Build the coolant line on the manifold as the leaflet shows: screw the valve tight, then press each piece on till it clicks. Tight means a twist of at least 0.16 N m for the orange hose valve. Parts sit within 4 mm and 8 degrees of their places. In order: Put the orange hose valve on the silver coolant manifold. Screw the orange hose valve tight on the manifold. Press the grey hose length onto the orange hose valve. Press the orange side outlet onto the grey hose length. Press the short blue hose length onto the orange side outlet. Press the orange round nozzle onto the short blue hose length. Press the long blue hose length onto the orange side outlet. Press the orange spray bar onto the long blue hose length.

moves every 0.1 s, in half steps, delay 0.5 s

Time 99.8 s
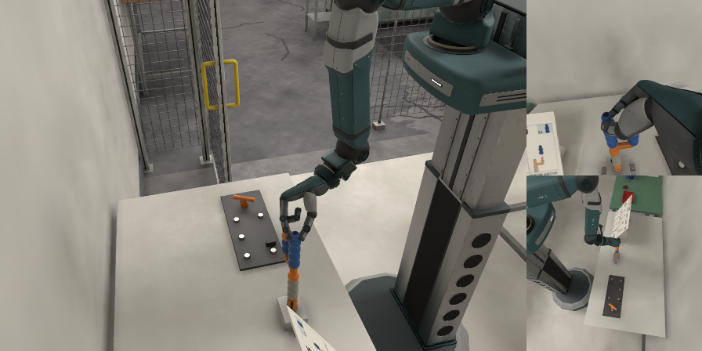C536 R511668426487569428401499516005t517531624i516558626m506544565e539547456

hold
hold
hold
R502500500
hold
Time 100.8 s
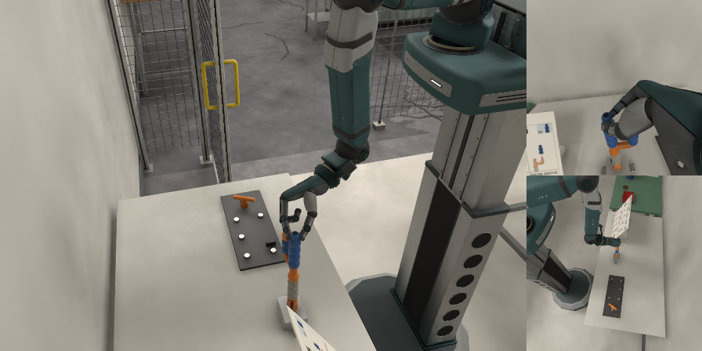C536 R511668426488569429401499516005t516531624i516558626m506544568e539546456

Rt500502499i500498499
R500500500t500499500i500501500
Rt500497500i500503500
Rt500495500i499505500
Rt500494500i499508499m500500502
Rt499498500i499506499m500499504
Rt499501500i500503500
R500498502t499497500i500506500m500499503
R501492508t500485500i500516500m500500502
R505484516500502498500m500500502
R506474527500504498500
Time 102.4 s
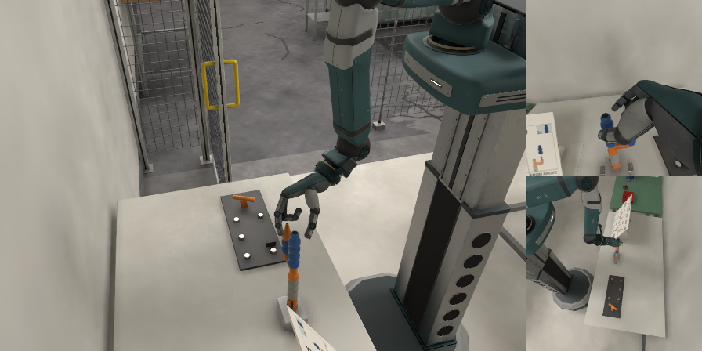C536 R512666428487570429401500517032t515515625i515580625m506543573e539544457

R500500500
hold
hold
Rt500497500i501504500m500500504
Rt500491501i502511501m499502521
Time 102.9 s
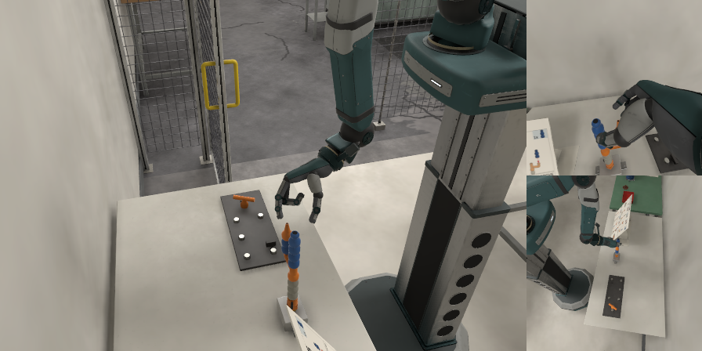C536 R513660433485569430402500521037t515511625i515583625m506543574e539539460

Rt500483500i504517500m498522542
Rt500481498i505515499m498555544
Ri504512498m499554528
Rt500493498m500536509
Rm500518500
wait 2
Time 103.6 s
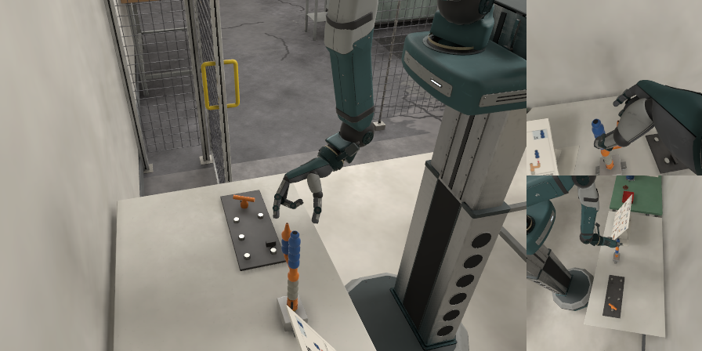C536 R513660433485570430402500521054t515501625i517594626m505546598e539539460

R495506516500504496500t500514502i500489502m500491500
R489514533501510490500t500518502i500485502m500488500
R481522553501518484500i500486501m500488500
R476530570502524480500t500511500i500491499m500488500
R473536580502528476500t500511500i500492500m500488500
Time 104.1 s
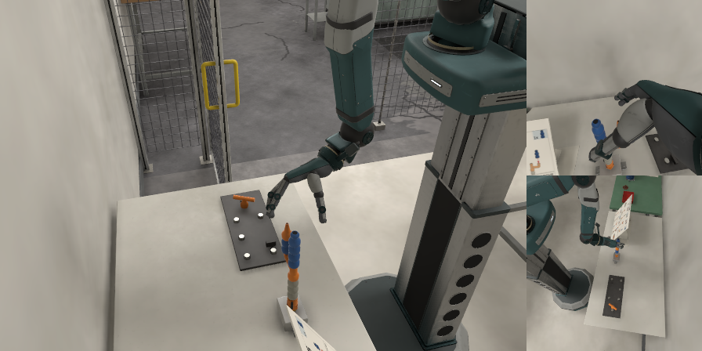C536 R513660433485570430402500521096t515488623i521606624m504605626e539539460

R473538582502528476500t500512500i500490500m500488500
R473538582502530476500t500511500i500489500m500488500
R473540582500530476500t500509500i500490500m500488500
R470542584500530476500t500500499i500499499m500499499
R472544584500530476500t500505499i500496499m500498499
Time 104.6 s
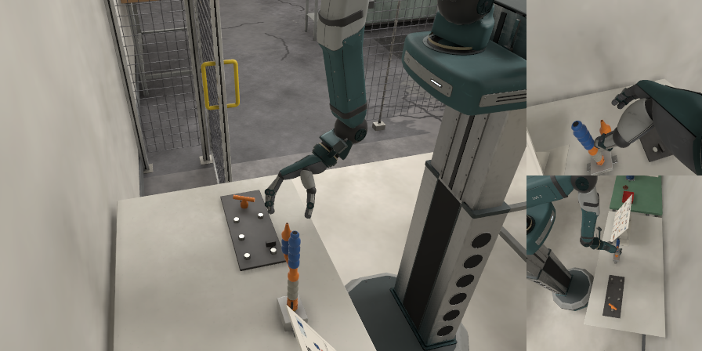C536 R509665443484572432406510533069t515506625i521589626m504591625e535539467

R473544582500530476500t500500499m500499500
R473546582500530478500t500506500i500494500m500495500
R473546582498530478500t501509498i500493499m500495499
R472548584498530478500t500501500i500500501m500499500
R474548584498528476500t500497501i500501501
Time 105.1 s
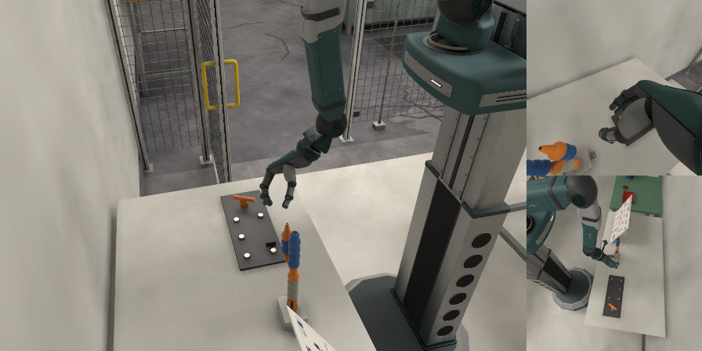C536 R502676464483576437423529556040t515520625i521575626m504574625e529542481

R474548584498528476500m500501501
R472548586496530478500
R472548586496530478500
R472546586496530478500
R474548588496530478500
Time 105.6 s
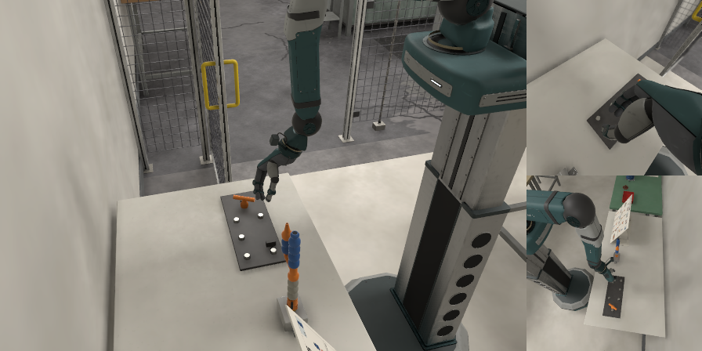C536 R495689484482578440449545573028t516527623i521569625m504570624e525548496

R474548588494528477500
R472548586494528477500
R475544580494526479500
R477538572496524482500
R483528555495518486500
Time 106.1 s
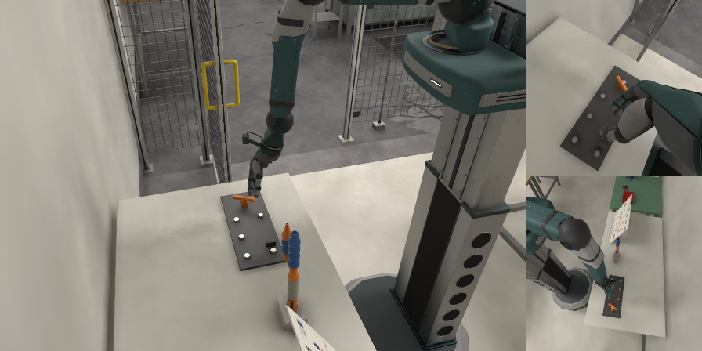C536 R487702505483580442481555581034t515522625i521571626m504572625e523559511

R489520535497512492500
R494510518498506496500
hold
hold
R500500500
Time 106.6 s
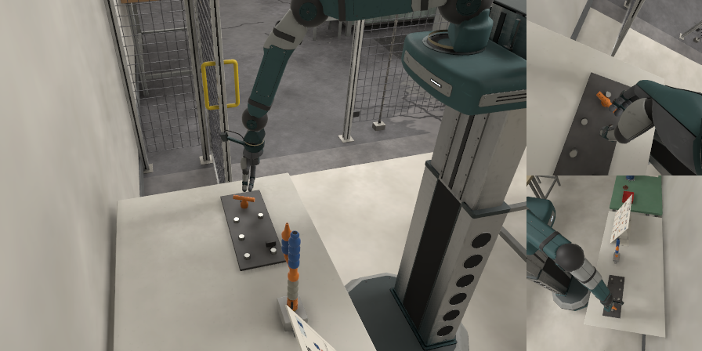C536 R480714527485580442513560579034t515522625i521571626m504572625e526576524

hold
hold
hold
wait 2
R500516500
R500532500
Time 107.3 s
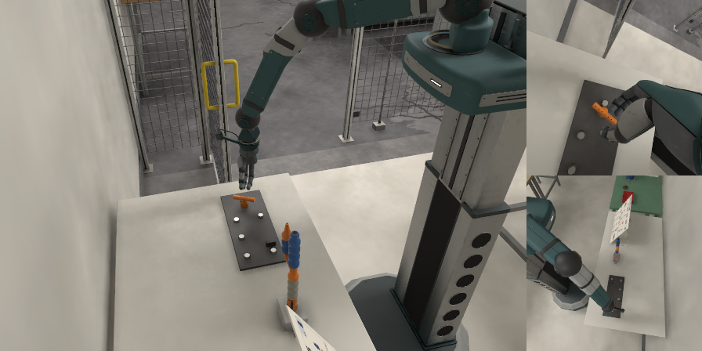C536 R479717532485580442520560577034t515522625i521571626m504572625e528581526

R500544500500502500500
R498546500
R500540500
R500530500
R500518500
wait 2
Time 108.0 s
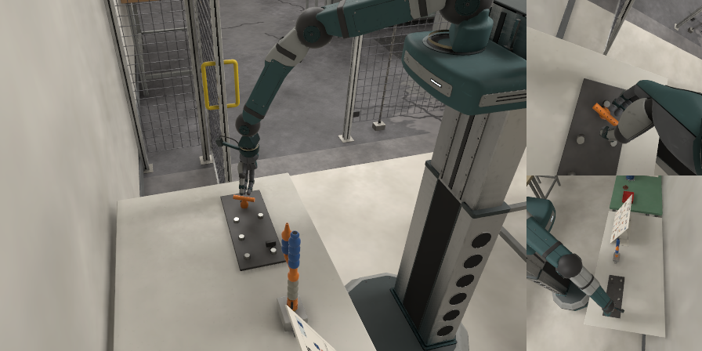C536 R479724532485580442521560577034t515522625i521571626m504572625e529588526

Rt500506500i500494500m500495500
hold
Rt500506500i500493500m500495500
Rt500505500i500493500m500495500
Rt500505500i500493500m500495500
Rt500505500i500493500m500495500
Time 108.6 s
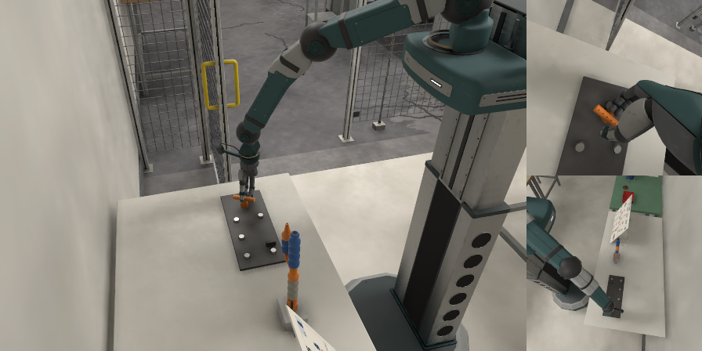C536 R479729532485580442521560577034t515522625i521571626m504572625e532597525

Rt500500499i500493500m500495500
Rt500500499i500497499m500495500
Rm500495500
Rm500494500
Rt500501500m500494500
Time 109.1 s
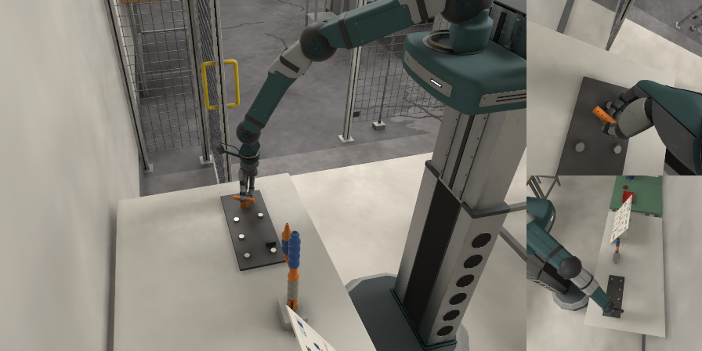C536 R479729532485580442521560577017t515530625i521561626m504564625e532597525

Rt500503499i500497499m500499499
Rt500510498i500494498m500498498
Rt501516496i500491497m500497497
Rt501517495i499490496m500495497
Rm501494497
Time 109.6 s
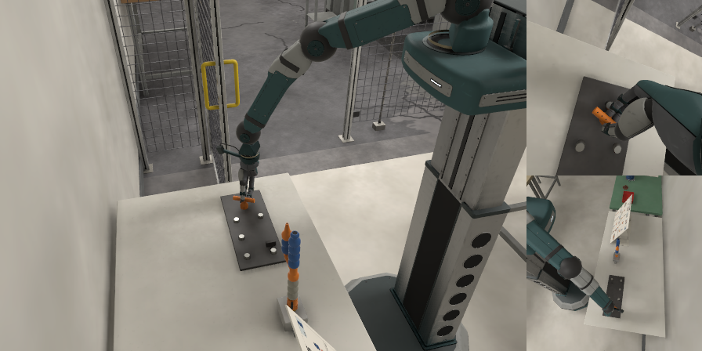C536 R479729532485580442521560577013t515529624i521557626m504556626e532597525

Ri499490496
hold
hold
R498482500
R500460498500498502500
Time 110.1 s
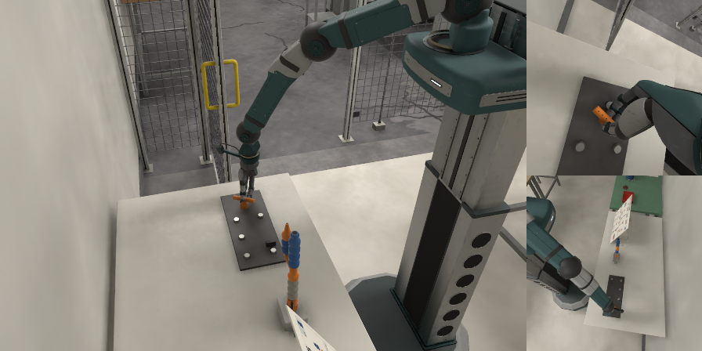C536 R479729532485580442521560577010t515531624i521556625m504555625e532597525

R504442482500490502500
R509434463500480500500
R513436445500472500500
R516440433500466500500
R516444429500462500500
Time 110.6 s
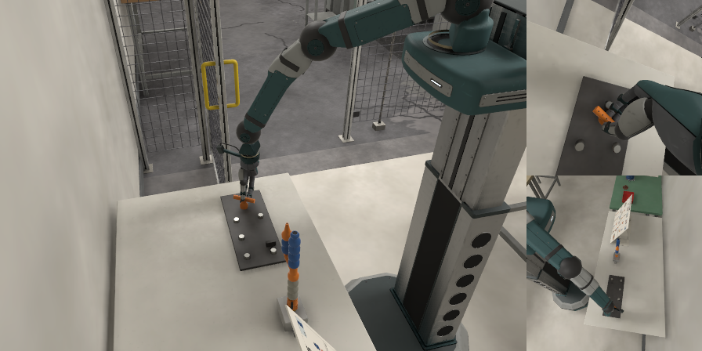C536 R479728531485580442521560577009t515531624i521556625m505556625e531595525

R516444429500462500500
R516446431500462500500
R516448431500462500500
R516450431500462500500
R516450431500462500500
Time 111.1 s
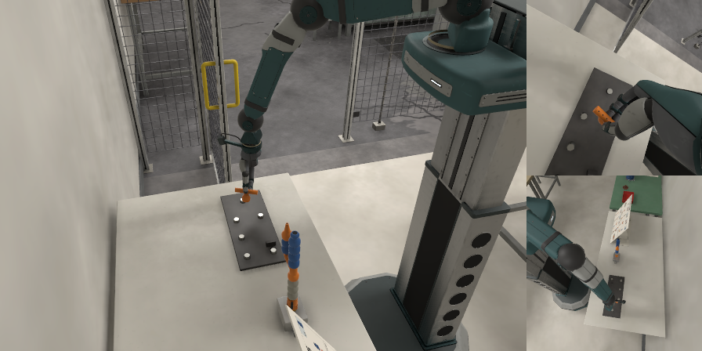C536 R482712521495580440505560580009t515531624i521556625m505556625e525573521

R516450431500464500500
R516450431500464502500
R516452433500462502500
R516452433500462500500
R516452433500464500500
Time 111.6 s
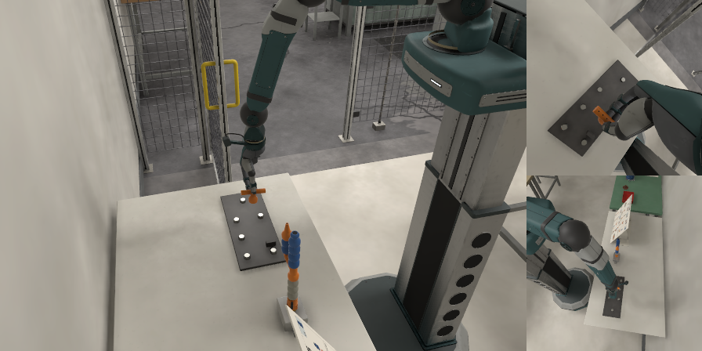C536 R487698502515580442476560577009t515531624i521556625m505556625e523557509

R516454431500464500500
R516454431500462500500
R516454433500462500500
R516456433500462502500
R516456433500464502500
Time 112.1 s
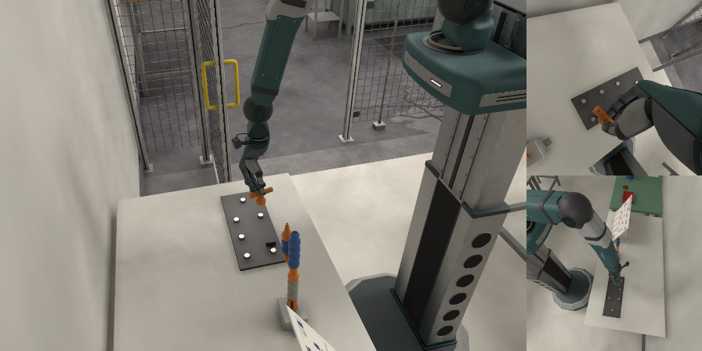C536 R492685485533581451451559564009t515531624i521556625m505556625e526543496

R518458431500464500500
R518458431502462500500
R518460431500462502500
R518462431500464502500
R518462429500464500500
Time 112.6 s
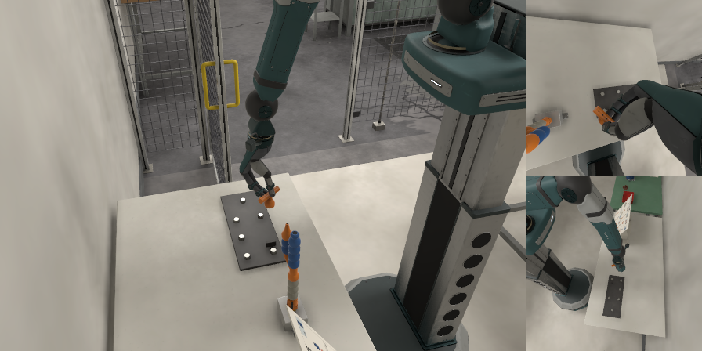C536 R497672467546582466431557544009t515531624i521556625m505556625e531533484

R518464429502464500500
R519468427500464502500
R521472426500464502500
R521476428500464502500
R520484434500466502500
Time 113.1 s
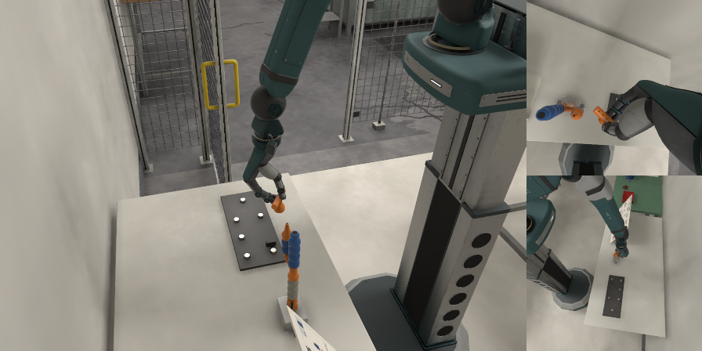C536 R502662450554583483419556518009t515531624i521556625m505556625e538525474

R515494449500474500500
R511504467500484500500
R504506482500492500500
hold
hold
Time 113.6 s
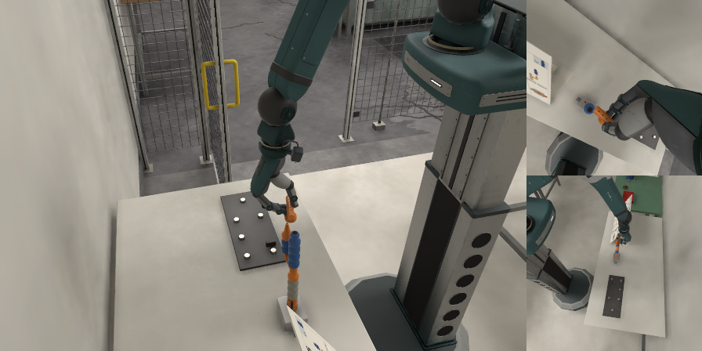C536 R508653431555584502417555490009t515531624i521556625m505556625e546522464

hold
hold
hold
hold
R500502500t502515496i499490497m500493497
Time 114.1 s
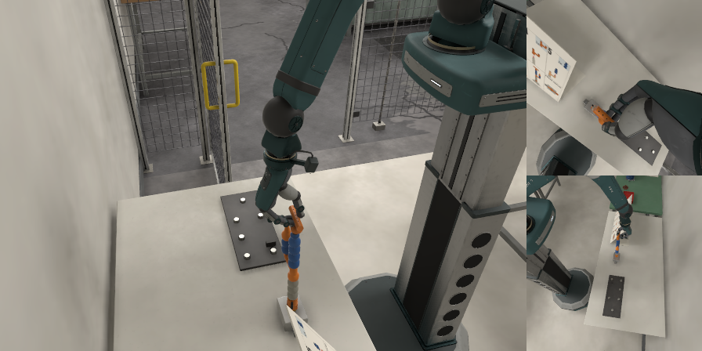C536 R510653424554584510419555479009t515531624i521556625m505556625e548523459

R498506500498496502500
R498508502498494504500
R498508502498494504500
R498510500498496502500
R500510498500496502500
R502510498
R502510496
R502510496500500500500
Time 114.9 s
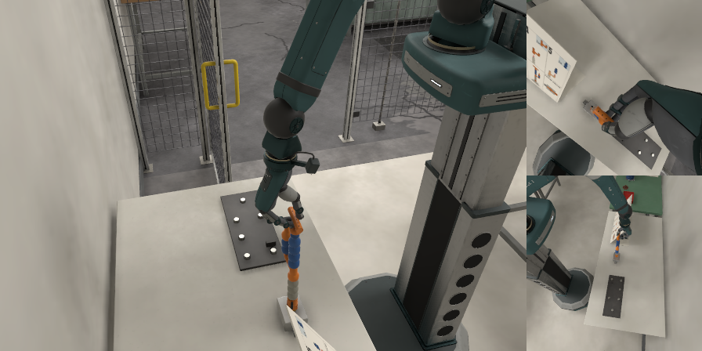C536 R510655424552585511419553476009t515531624i521556626m504555626e547524459

R502512498
R502512500
R502512500
R502516500
R502520500t501518495i499493497m500497499
